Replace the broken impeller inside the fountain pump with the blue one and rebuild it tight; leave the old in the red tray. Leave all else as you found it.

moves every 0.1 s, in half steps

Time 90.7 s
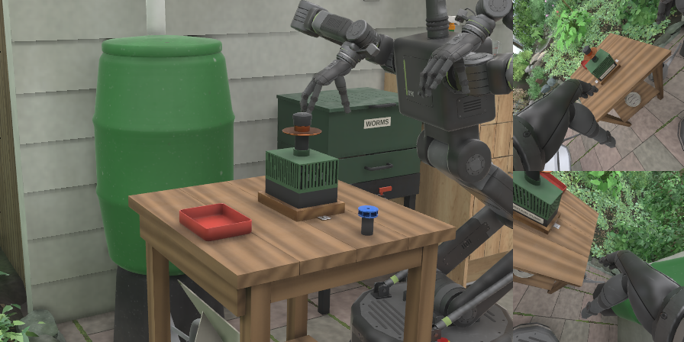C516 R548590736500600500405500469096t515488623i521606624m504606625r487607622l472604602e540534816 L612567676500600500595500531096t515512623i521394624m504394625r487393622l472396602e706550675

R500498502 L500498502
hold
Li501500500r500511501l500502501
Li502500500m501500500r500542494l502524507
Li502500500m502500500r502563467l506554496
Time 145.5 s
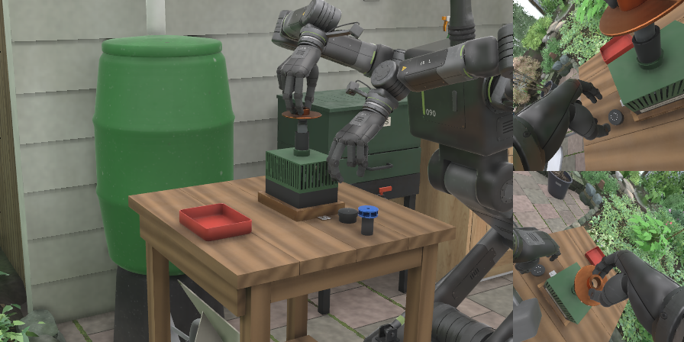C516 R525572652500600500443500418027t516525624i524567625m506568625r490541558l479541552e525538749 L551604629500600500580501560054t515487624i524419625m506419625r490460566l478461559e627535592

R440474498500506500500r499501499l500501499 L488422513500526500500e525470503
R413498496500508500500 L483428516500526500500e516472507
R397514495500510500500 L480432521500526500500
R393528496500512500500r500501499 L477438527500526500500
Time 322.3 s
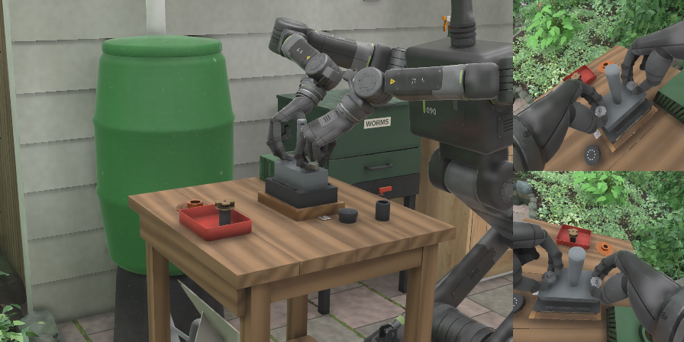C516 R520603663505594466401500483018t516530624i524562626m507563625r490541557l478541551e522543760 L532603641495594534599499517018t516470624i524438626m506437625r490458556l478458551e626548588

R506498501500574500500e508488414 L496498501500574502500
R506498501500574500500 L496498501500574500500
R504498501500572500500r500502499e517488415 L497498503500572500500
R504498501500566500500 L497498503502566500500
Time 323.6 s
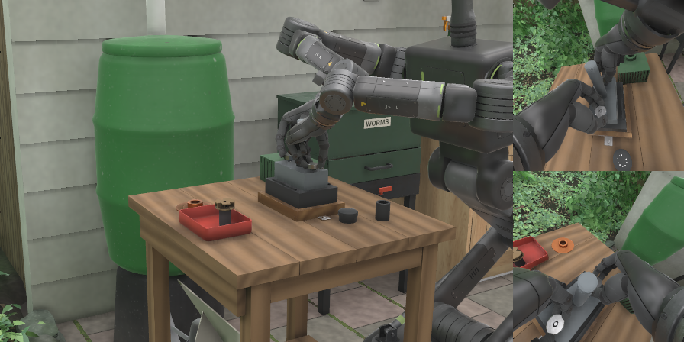C516 R520603662480594473419499559017t516530624i524562626m506563625r490543556l478542551e527541733 L532603641520594528581500441018t516470624i523437626m506437625r490457556l478458551e615561592

R500498502500488500500i500501500m500501500 L502498502500488500500t500501500m500499500
R500498502498476500500t500499500i500501500m500502500 L502498502500476500500t500501500i500498500m500498500
R501498504498460500500t500499500i500502500m500502500 L504498501500460500500t500501500i500498500m500498500
R499498504500446500500t500498500i500503500m500503500 L504498501500446500500t500502500i500497500m500497500
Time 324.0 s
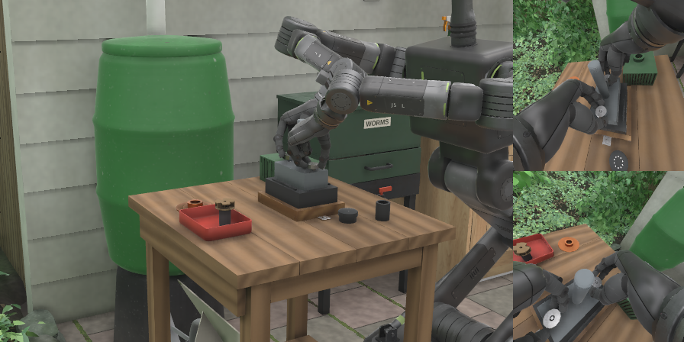C516 R520603662484594470411500546022t516528625i524565626m506566626r490543556l478542551e526541737 L532603641516594530589500454023t516473625i523435626m506435625r490457556l478458551e619559590

R497498505500434500500t499496499i500505499m500504499r500498504l500498503 L506498501500436500500t500503500i500497500e541456483
R497496503500428500500t499497500m500503500r500499503l500499503e485500583 L506498501500430500500i500497500m500498500r500501504l500501503
R497496503500428498500m500501500r500498507l501498506 L505498503500428500500
R497496503500430498500i499500500r500499504l501500504 L505496505500428500500t499500500m501499500r500503504l501503504e511466502
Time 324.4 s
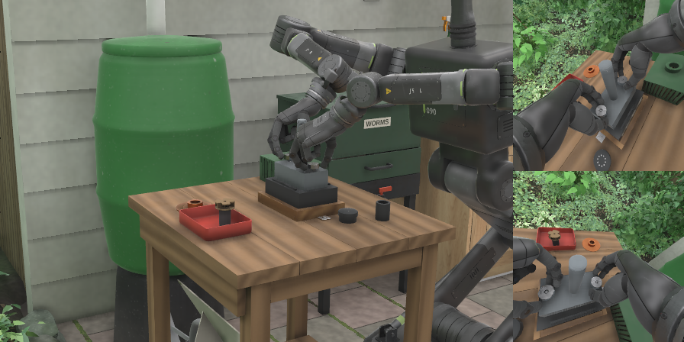C516 R520602662500594466400500501030t515525624i524569625m506569626r490542560l478540554e523541753 L532603641500594534600500499028t516475625i523432626m506432625r490458559l478459554e626550588

R497498503500428500500r500500504l500500503 L505498503500426498500r500501505l501501504
R496500501500422500500r500500502l500500502 L504498501500422500500l500501504
R498500498500420498500r500500502e499516564 L503498503500418500500m500499500r500499503
R496498499500418498500 L503496503500416502500r500500502l500500502
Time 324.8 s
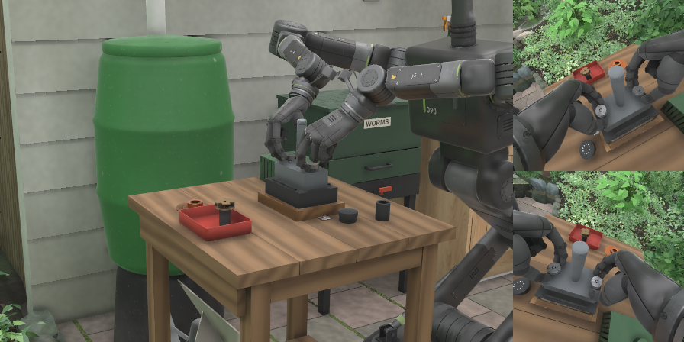C516 R520603663517594471413501451029t515525625i523569625m506569625r490541564l478540558e522545767 L533603641484594530588499548029t515475625i524431626m506432625r490459564l478461558e624546590

R498498498498422500500m501500500r500499501l501500501 L503496503500420502500
R498498498498426500500r500499501 L503496503500424500500
R499498496498428500500r500499501l500499501 L503498505500426498500r500500501
R497496497500424500500e488560484 L503498505500424498500e428488556
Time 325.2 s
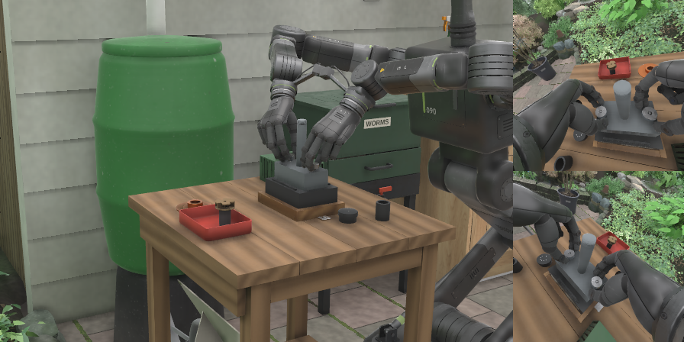C516 R520603662529594483448501415029t515525625i523569625m507569625r490540566l479540559e522549770 L532602641471594518551500586029t515475625i523431626m506431625r490460566l478461559e612544597

R499498496500424500500 L503500505500424500500
R503498497500428500500 L503498503500428500500e438482562
R505496497498436500500 L503500503500436498500
R505496497498448500500 L503496503500452500500
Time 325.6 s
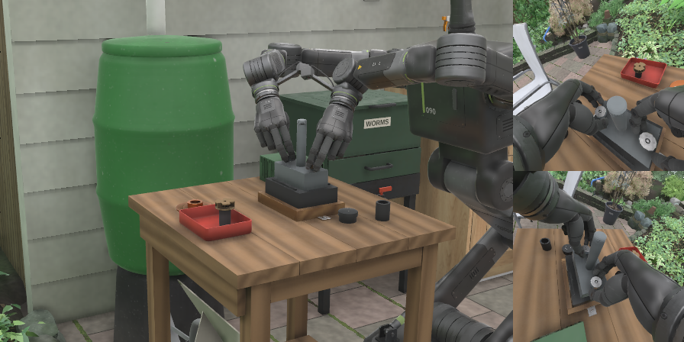C516 R520603662534594498493501400029t515525625i523569625m507569625r490540566l478539560e520560763 L532602642466594502506500600029t515475625i524431626m506431625r490460566l478461559e600541608

R503498497498462500500 L503498503500466500500
R503498497500480500500 L502498500500482500500
hold
L502498500500498500500
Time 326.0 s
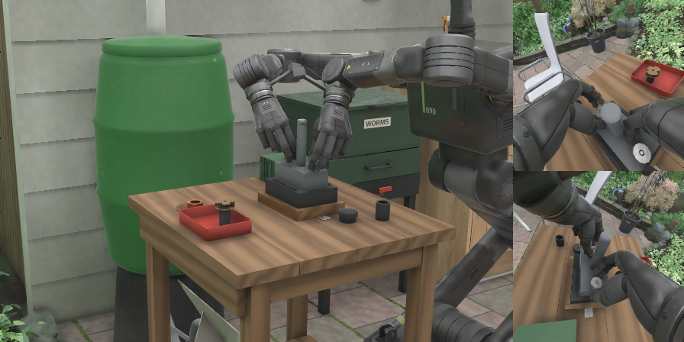C516 R520603662534594504511500401029t515525625i523568625m507569625r490540566l478539560e520562759 L532603642466594496490500599029t515475625i524431626m506431625r490460566l478461559e597542612

L502498502
R502498502
Rt500501500m500499500 Lt500498500i500502500
Rt500506500i500496500m500495500 Lt500494500i500506500m500505500
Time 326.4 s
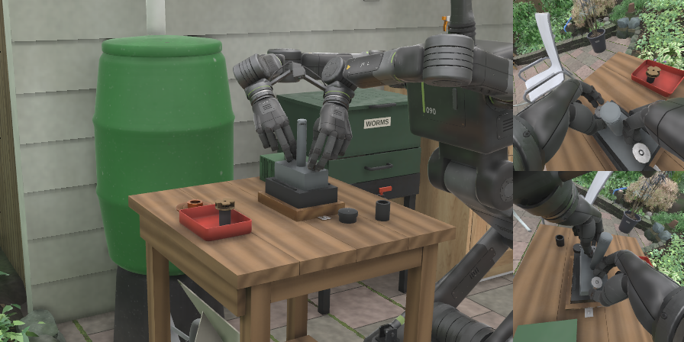C516 R520603662534594504510500401028t515525625i523568625m507568625r490540566l478539560e520562759 L532603642466594496489500599027t515474625i524433626m506431625r490460566l478461559e596542612

L504498499500502500500t500494500
Rt500505500i500496500m500495500 Lt500494500i500506500m500505500
R500498500500502502500t500500499i500496500m500500499 L504498499500502500500t500500499i500502499m500505500
R502498502500508502500i500495500 L502498500500508500500t500497499i500503499m500501500
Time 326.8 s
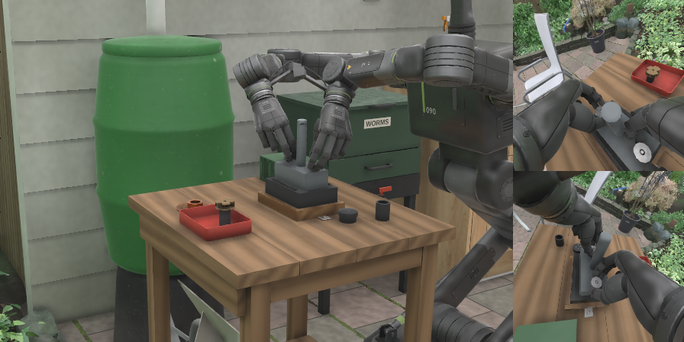C516 R520603662534594503510500400022t515528624i524564626m507566625r490540566l478539560e520562759 L532603642466594497490500600021t515472625i524437626m506436626r490460566l478461559e597542612

R502498502500518500500t500506499i500499500m499496499 L502498500500516500500t501489497i499505498m500503498r500500499l501500499
R501498504500534500500t501512498i500497499m499493499r500501498l501501498 L502498500500528500500t501483496i499508498m500505498r500500497l501500497
R501498504500548500500r500500497e502474540 L503498497500542500500t501485496e536492470
R503498503500562502500t501513497i499495498m500494498r500500497l501501497 L503496497500556500500r500500497l501500497
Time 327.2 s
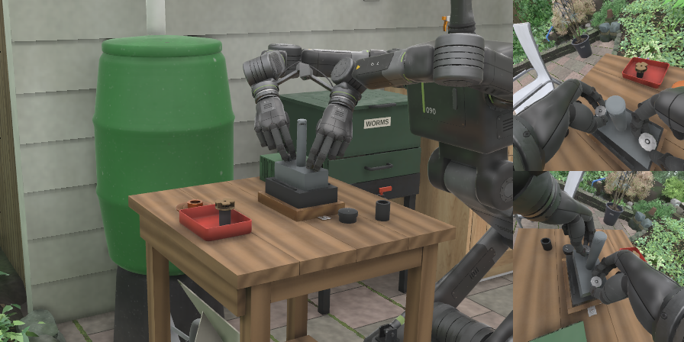C516 R520602663534594495484500401019t515531624i524564626m506564626r490540564l479540558e520560764 L533603642467594504513500599018t516470625i524437626m507436625r490460563l479461557e600542608

R503498503500570502500i498494498r500500497 L501496496500564502500r500500497
R503500503500574500500t501513496m500493497r500500497l500500498 L501498496500566502500m499505497r500500497l500500498
R505500503500574500500i499493498r500500497l500500498 L499498496502564500500r500500497l500500498e559510451
R505500503500574500500t501514496r500500497l500500498e503482503 L499498496500564500500t500486496i498509497m500505498r500500497l500499498
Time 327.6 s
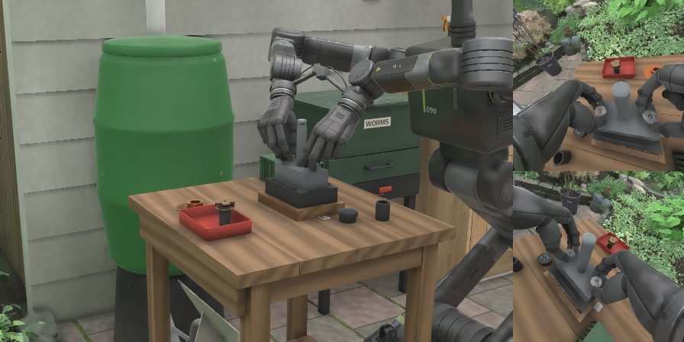C516 R520603663527594480440500420018t515531624i524564625m506564625r491540560l479540555e522550771 L532603642472594519554500584018t516470625i524437626m506437624r490460560l479461554e611542598

R505498503500576500500t501515495m500493497l500501498 L499496496500568500500t500484495m500506498l500499498
R505498503500582500500t502516495i498491497m500491497r500501497l500501498 L499496496500572502500t500483495i498509497r500499498l500499498e561514460
R504498501500582500500l500501498 L499496496502572500500t500482494m500507498
R504498501498584500500r499501498l500501498 L500498498502572500500r500499499l500499499
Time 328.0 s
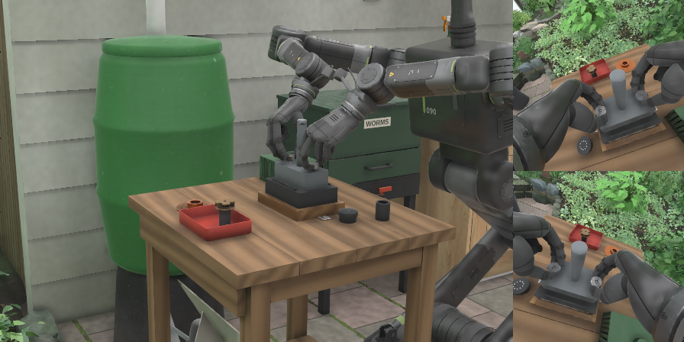C516 R520603663513594469407500463018t515531624i523564625m507564625r491541557l478541552e521548766 L533603641484594530587499549017t516469624i524437626m506437625r490459557l478459552e623545591

R504498501498582500500r499501499e502484422 L498498498500572500500i498510497r499499499
R504498501500582500500t501517495 L498498498500572500500l500499499
R504498501500582500500 L498498498500572502500
R504498501500580500500r500502499e518478404 L496498501500572502500t499483495r500499499
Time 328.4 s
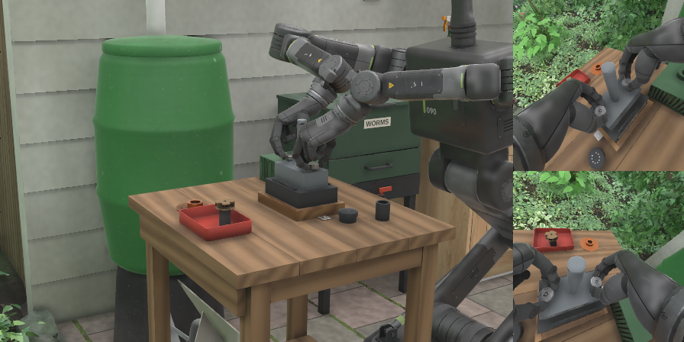C516 R520603663494594466402500518018t515530624i523563625m507563625r490542556l478542551e522546750 L532603641499594534600500502017t516469624i524437626m506437625r490458557l478458551e626549588

R504498501500574500500 L496498501502574500500
R504496501500562500500 L497496503502572500500
R502498502500548500500 L497498503502566500500
R502498502500534500500 L498496502500556500500
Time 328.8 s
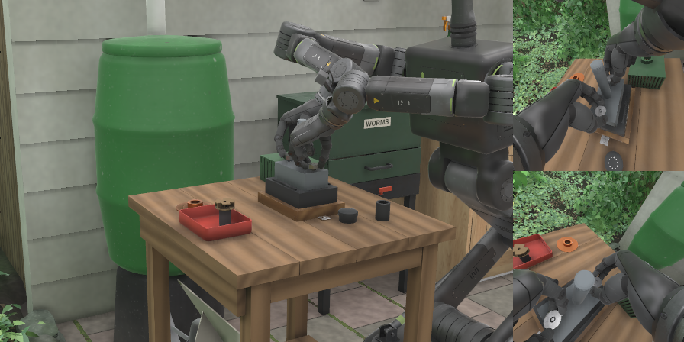C516 R520603662482594471415500552018t515530624i523563625m507563625r490543556l478542551e526544736 L532603641513594532592500461017t516470625i524437626m506437625r490458556l478458551e621558589

R502498502500518500500 L499496504500544500500
L499496504500532500500
Le482500510
L501496504500506498500
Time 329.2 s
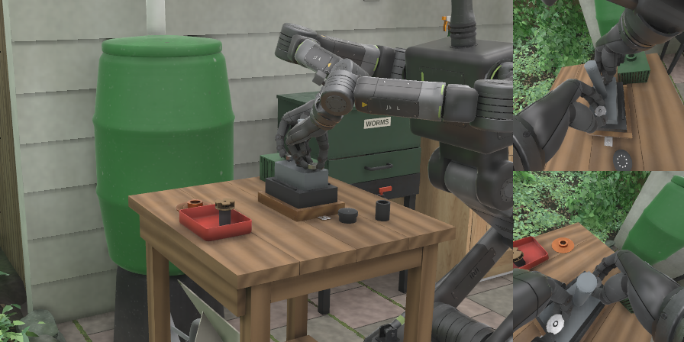C516 R520603662480594472419500559018t515530624i523563625m507563625r490543556l478542551e526545733 L532603641519594528581501442017t516470625i524438626m506437625r490458556l478458551e616561592

hold
hold
hold
hold
R499498504 Lt498482494r500499500
